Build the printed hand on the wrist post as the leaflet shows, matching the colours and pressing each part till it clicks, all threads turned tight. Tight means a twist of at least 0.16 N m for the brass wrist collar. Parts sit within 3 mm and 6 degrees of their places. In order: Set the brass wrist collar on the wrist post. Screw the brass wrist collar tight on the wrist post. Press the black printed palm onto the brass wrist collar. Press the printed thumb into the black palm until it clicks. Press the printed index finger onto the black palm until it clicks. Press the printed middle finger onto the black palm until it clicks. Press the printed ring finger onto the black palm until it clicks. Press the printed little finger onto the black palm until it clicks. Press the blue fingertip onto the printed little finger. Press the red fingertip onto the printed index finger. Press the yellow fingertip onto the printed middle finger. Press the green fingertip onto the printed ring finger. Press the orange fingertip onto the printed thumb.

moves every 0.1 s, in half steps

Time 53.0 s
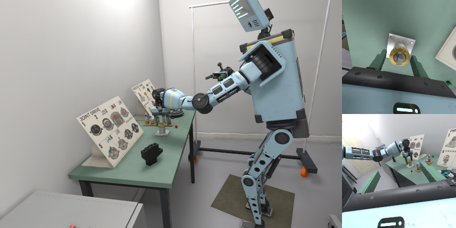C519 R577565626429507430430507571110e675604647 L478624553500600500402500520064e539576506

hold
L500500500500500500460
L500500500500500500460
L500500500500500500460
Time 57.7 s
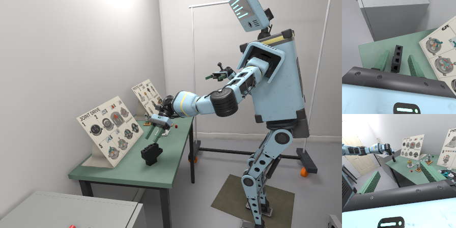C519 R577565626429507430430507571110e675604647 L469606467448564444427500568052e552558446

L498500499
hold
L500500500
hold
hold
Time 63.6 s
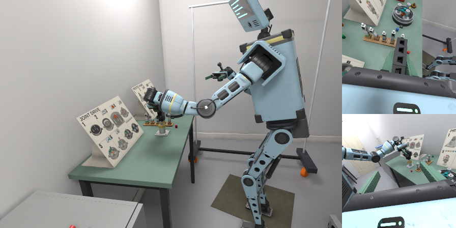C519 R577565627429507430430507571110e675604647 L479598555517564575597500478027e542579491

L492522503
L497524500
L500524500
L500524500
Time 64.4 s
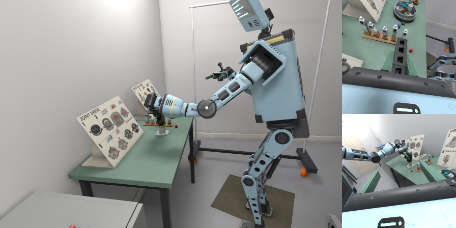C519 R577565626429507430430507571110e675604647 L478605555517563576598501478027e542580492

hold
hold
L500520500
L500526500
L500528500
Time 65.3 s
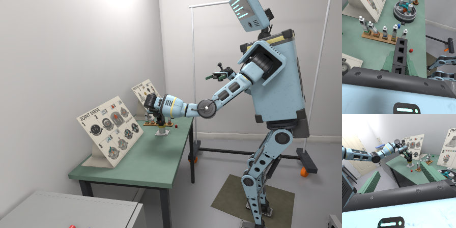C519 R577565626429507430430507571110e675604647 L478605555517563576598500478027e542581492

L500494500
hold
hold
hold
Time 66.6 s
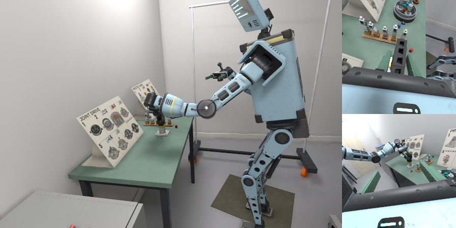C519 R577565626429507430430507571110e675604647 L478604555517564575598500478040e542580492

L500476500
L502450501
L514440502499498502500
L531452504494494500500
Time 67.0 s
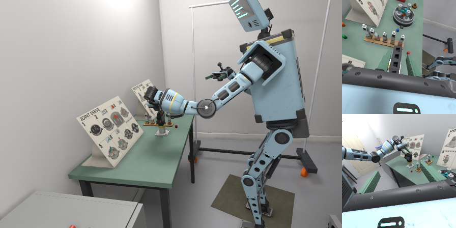C519 R577565627429507430430507571110e675604647 L480594555515565575598500480040e542579491

L560480507492490501500
L584506510492486501500
L583518509492486501500
L564514506494490500500
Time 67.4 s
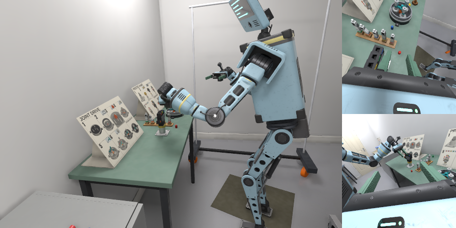C519 R577565626429507430430507571110e675604647 L497595557507570571599500489040e551589484

L537510503497494500500
hold
L502500501
hold
hold
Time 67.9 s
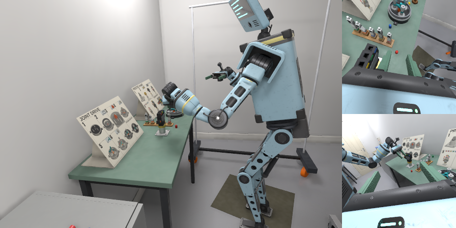C519 R577565626429507430430507571110e675604647 L500596557506570571600500491040e555591482

B500501502
B502504505
B503508510
B504512514
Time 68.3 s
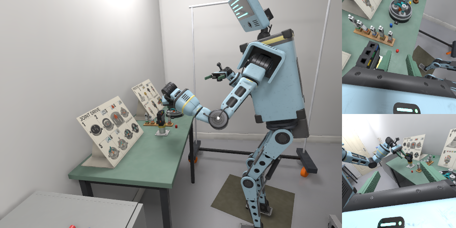C519 R574565625430507429429507570110e672604646 L498595554505571571600500493040e554591479

L497502497 B505515518
B506518522
B507521526
B508524529
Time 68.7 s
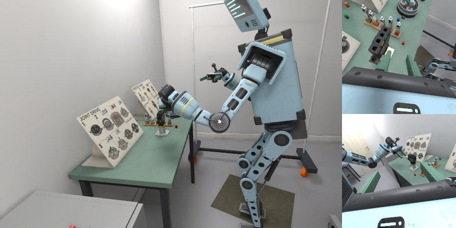C519 R563565614435507424425507565110e660604642 L492595539500570571600500499040e553591468

B508527532
B509529535
B510531538
B511533540
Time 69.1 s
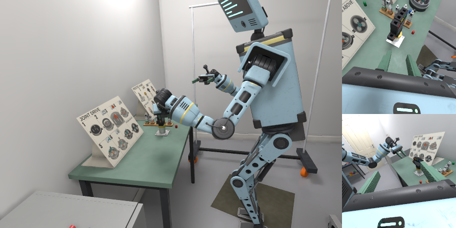C519 R547565596443507418418507557110e640604634 L484596513493570571600500510040e552591450

B511536542
B511537544
B511538546
B512538547
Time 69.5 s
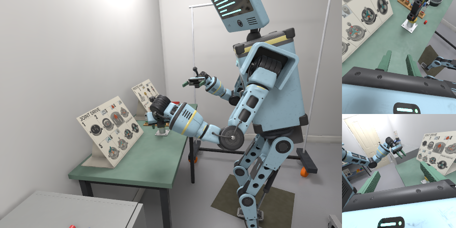C519 R529565570455507411411507546110e617604621 L478596480484570569597500523040e554591426

B512539547
B512539547
B512539548
B512539547
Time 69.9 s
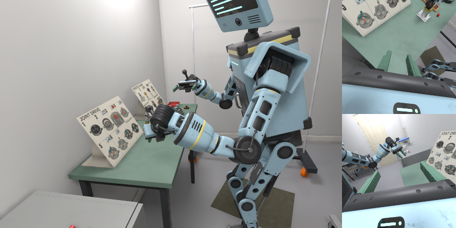C519 R514565541468507405406507532110e593604603 L477596444474570566593500537040e560591402

B511538546
B511537545
B511536543
B511534541
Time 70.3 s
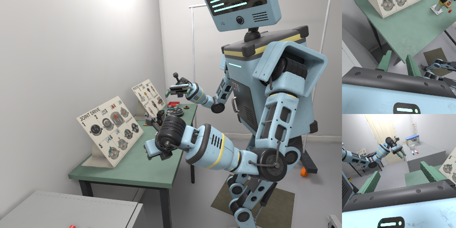C519 R504565511482507402402507519110e574604584 L481596410465570562587500549040e569591379

B510532539
B510530537
B509528533
B508525530
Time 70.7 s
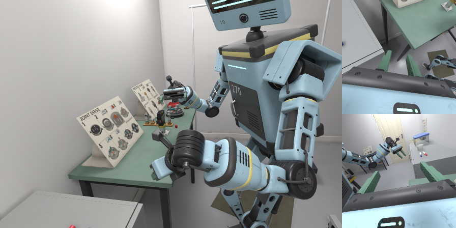C519 R499565486493507401401507508110e560604566 L487596383458570557581500559040e578591362

B507522527
B506519523
B505516519
B504513516
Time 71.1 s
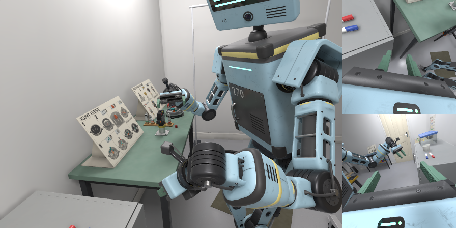C519 R498565469500507400400507501110e553604553 L493596365454570554577500564040e585591352

B503509512
B502506507
hold
hold
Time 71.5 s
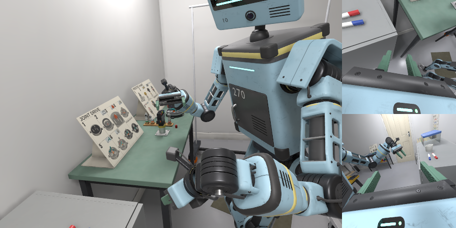C519 R497565463502507400400507498110e550604549 L495596360453570553575500566040e587591348

hold
R488488535509510492460
R475480571522522484460
R463492603530530478460
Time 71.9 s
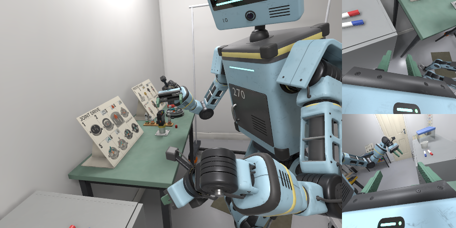C519 R495562471495515401401512507090e549601556 L495596360453570553575500566040e587591348

R457512622532536472460e512452590
R455534631532540472460e531458580
R456552629531542474471e543464569
R459562626528542477500e548470558
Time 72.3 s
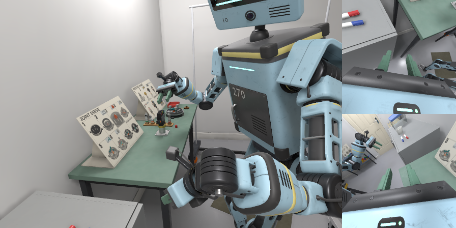C519 R485569498473541413412526539033e555591574 L495596360453570553575500566040e587591348

R459562626527544478500e544474547
R458562630526546480500e541476538
R458562630526546480500e536480529
R459562632526548483500e531484522
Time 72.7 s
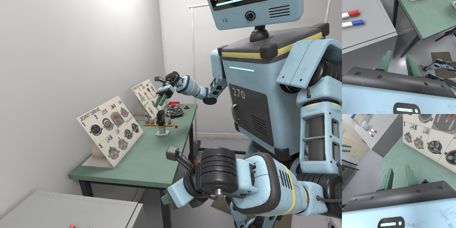C519 R477582526456562435435528571032e564586583 L495596360453570553575500566040e587591348

R459560632523550486500
R461562633522552487500
R461560633522554490500
R462560634521554494500
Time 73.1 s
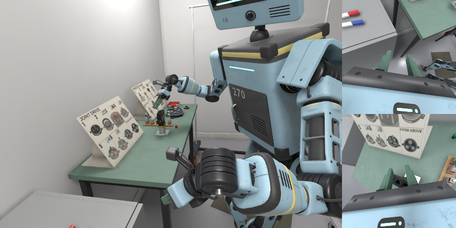C519 R468594555443575466469519593032e568584586 L495596360453570553575500566040e587591348

R462558634520554496500e504506495
R464556633518554497500e494510492
R465554629518552500500e488510489
R473546604517542502500
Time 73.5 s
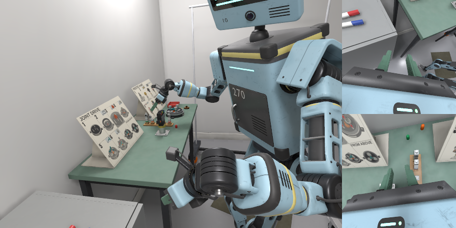C519 R460606584437578500508506600032e568585585 L495596360453571553575500566040e587591348

R481534576511532502500
R490522542507518501500
R497510513
hold
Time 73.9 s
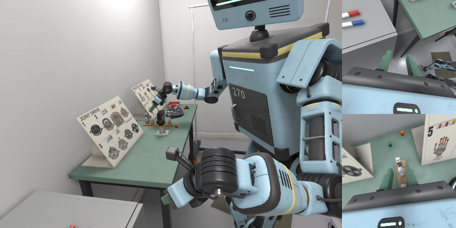C519 R457610595438577514523500597032e566586584 L495596360453570553575500566040e587591348

hold
hold
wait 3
R498500499
hold
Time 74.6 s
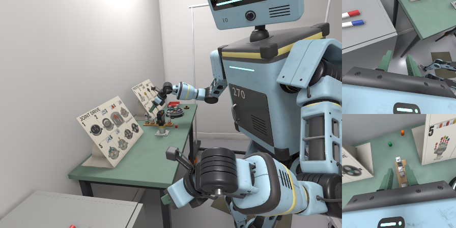C519 R457610594438577514523500597032e566586584 L495596360453570553575500566040e587591348

hold
hold
R493524502
R489546504
R490552502500498500500
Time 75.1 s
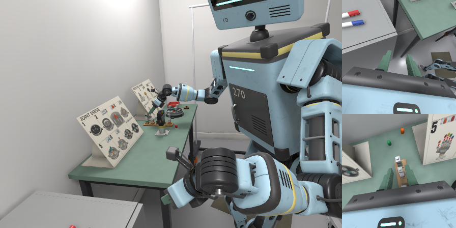C519 R456615595438577514523500597032e565587583 L495596360453570553575500566040e587591348

R493542502
R497536500
R500528500
R501516498
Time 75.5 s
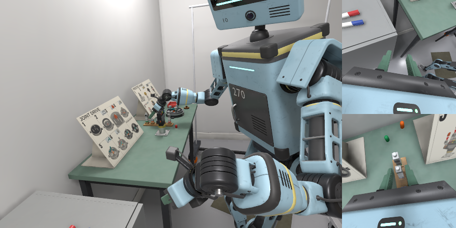C519 R455623595437577514522500598032e565589581 L495596360453570553575500566040e587591348

hold
hold
R500500500500500500468
hold
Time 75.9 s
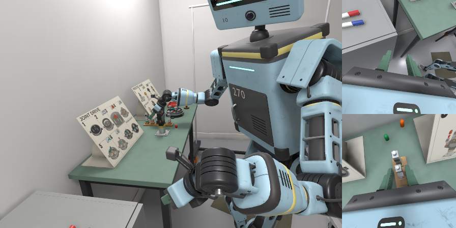C519 R455624595437577514522500598027e565589580 L495596360453570553575500566040e587591348

hold
hold
hold
hold
R500472500
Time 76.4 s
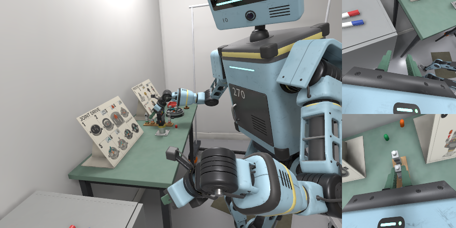C519 R455624595437577514522500598014e565589580 L495596360453570553575500566040e587591348

R501442498500498500500
R506426487501488496500
R514422472501474490500e494462532
R521410452502456486500e493450539
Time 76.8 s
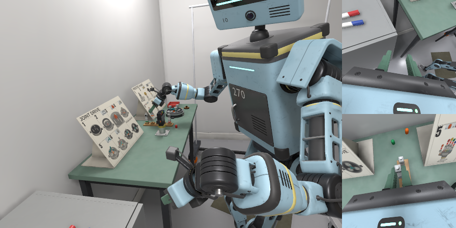C519 R456609592439579509512499599014e565583586 L495596360453570553575500566040e587591348

R529402433503442484500e489440543
R535404417502434486500e487442536
R542414404499428489500e485452527
R547436392498426490500e486466517
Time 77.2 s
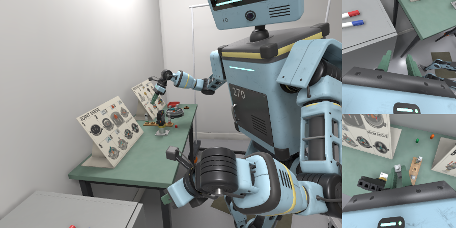C519 R464589574449584483465498594014e562571593 L495595360453570553575500566040e587591348

R553460382498426493500
R555478373494428498500
R555492373490430502500
R555502376486432507500
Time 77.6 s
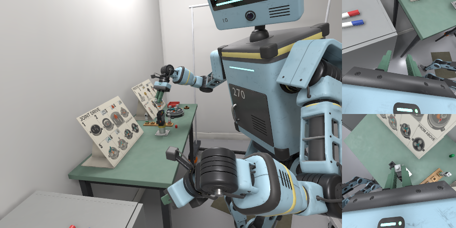C519 R476583548467584458422501563014e559569594 L495596360453570553575500566040e587591348

R553510382485434508500
R538528417486444509500
R521542455486456509500
R509532481490476505500
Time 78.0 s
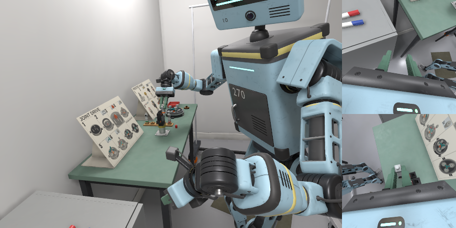C519 R484589530483578439403500526014e559574591 L495596360453570553575500566040e587591348

R502512494497492503500
hold
hold
hold
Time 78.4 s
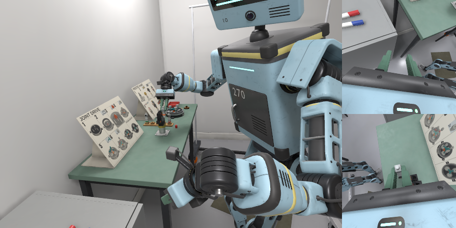C519 R484590529485577438403499522014e559575590 L495596360453570553575500566040e587591348

R475504513
R454510526e468494494
R452514527e468496491
R464518519500500500500
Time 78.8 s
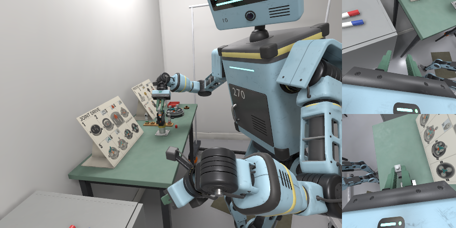C519 R477592533485577437402499522014e554574589 L495596360453571553575500566040e587591348

R480520511
R493522505
R499522502
R500524500
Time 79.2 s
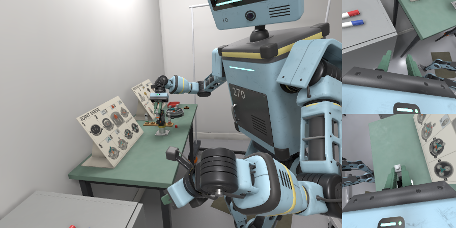C519 R474597535485577437402499522014e554575588 L495596360453570553575500566040e587591348

R500524500
R500522500501500498500
R500524500
R498514499
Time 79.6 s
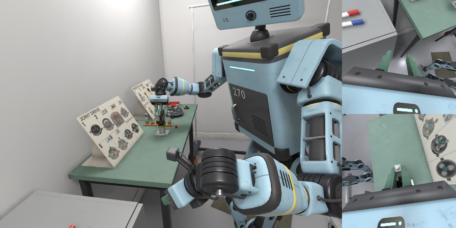C519 R474601535486577437402500522014e554576588 L495596360453570553575500566040e587591348

hold
hold
R500514500
R500520500
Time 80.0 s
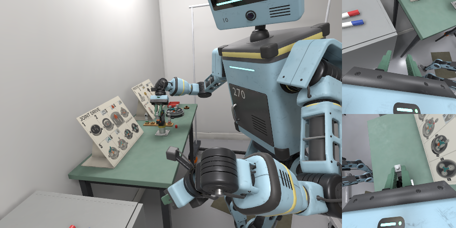C519 R474601535485577437402499522014e554576588 L495596360453570553575500566040e587591348

R500524500
hold
R500516500
R500508500
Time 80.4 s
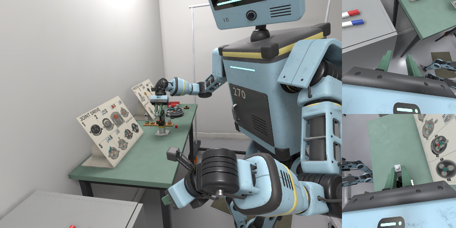C519 R474601535485576437402499522014e554576588 L495596360453570553575500566040e587591348

R500502500
R500498500
R500496500
hold
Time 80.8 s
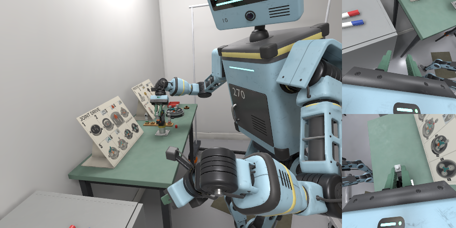C519 R474601535485576437402499522014e554576588 L495596360453570553575500566040e587591348

hold
hold
R500496500500500500514
hold
hold
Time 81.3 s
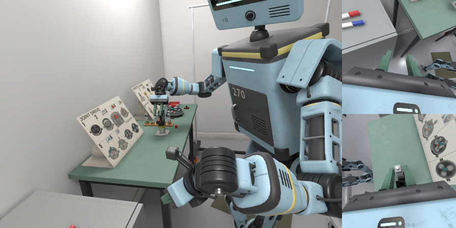C519 R474600535485576437402499522028e554576588 L495595360453570553575500566040e587591348

hold
hold
hold
R502474501
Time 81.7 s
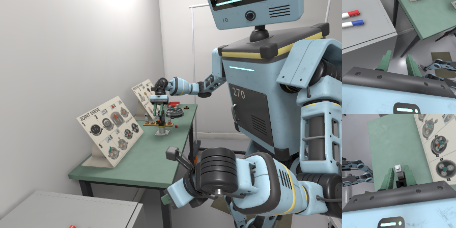C519 R475600535486576437402500522028e554576588 L495596360453570553575500566040e587591348

R502448507503504500500
R509446529507522498500e514480517
R519464551510542495504e547494520
R528484575508562497500e576514513
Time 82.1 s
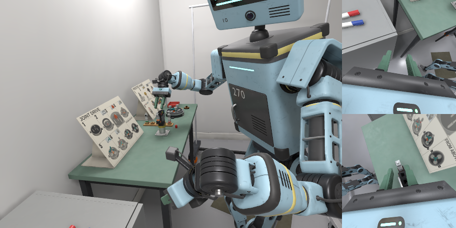C519 R477589543474580446410499543032e558572592 L495596360453570553575500566040e587591348

R533500593508576499500e595536498
R534516598506582502500e601552479
R531526596503582505500e597556465
R530542590499582510500e594560450
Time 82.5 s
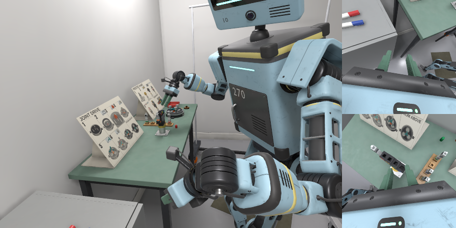C519 R484593564446580474451495587032e579582588 L495596360453570553575500566040e587591348

R530552587498582514500e593566433
R530558584494580519500e586572411
R528556580492574525500
R524550564492560525500
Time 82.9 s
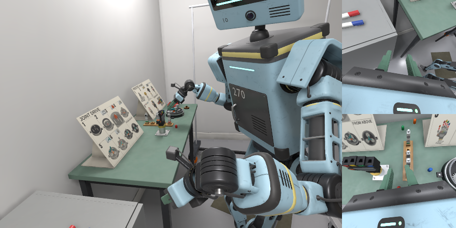C519 R491604582429570507507497600032e598596570 L495596360453570553575500566040e587591348

R517538544493542520500
R507520522495524512500
hold
hold
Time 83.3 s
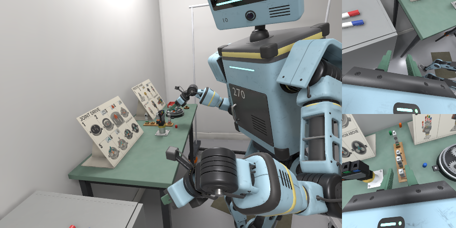C519 R493608587425564517522500598032e602602559 L495596360453570553575500566040e587591348

R500502500
R500502500
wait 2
R490518502
R482536505
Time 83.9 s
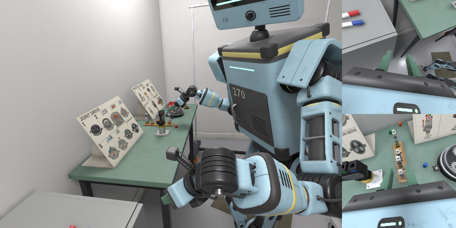C519 R491611587426565517522500598032e601602559 L495596360453570553575500566040e587591348

R485540505
R492536503
R496534502
R498534499
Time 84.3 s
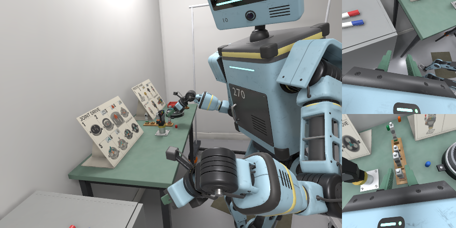C519 R490619588426565517522500598032e601604557 L495596360453570553575500566040e587591348

R498528499
R500522500
R500512500
hold
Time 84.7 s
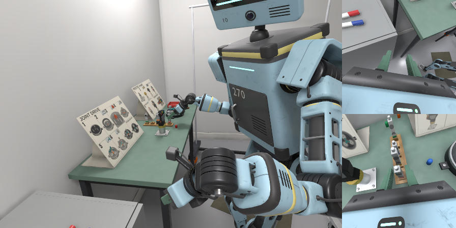C519 R490623588425565517522500598032e601604555 L495596360453570553575500566040e587591348

hold
R500500500500500500468
hold
hold
hold
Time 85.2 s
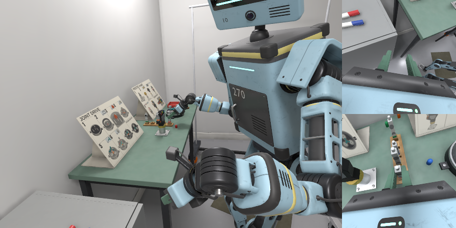C519 R490623588425565517522500598014e601604555 L495596360453570553575500566040e587591348

hold
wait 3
R501472498
R503440497501496498500
R501422487504482493500
